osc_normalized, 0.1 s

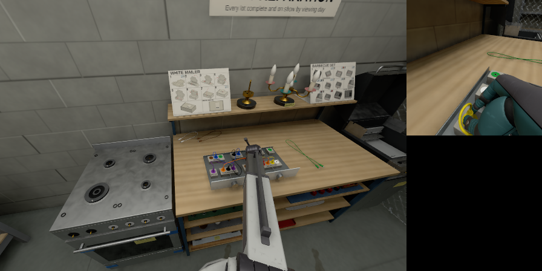R 730 -383 56, 57 8 -82, 13 -99 -1, 0, tips 19 40 121, 16 61 122, 7 33 74, -8 29 66, -17 30 59. Base. Camera 36 150 825, 77 -18 -61, -23 -97 0

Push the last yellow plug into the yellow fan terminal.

[0.001, -0.001, 0.006, 0.000, 0.000, 0.000, 0.91, -0.005, -0.025, 0.006, -0.003, 0.020, 0.000, -0.003, 0.008, 0.007, 0.000, 0.000, 0.000, 0.000, 0.003, 0.015, 0.000, 0.000, 0.000]
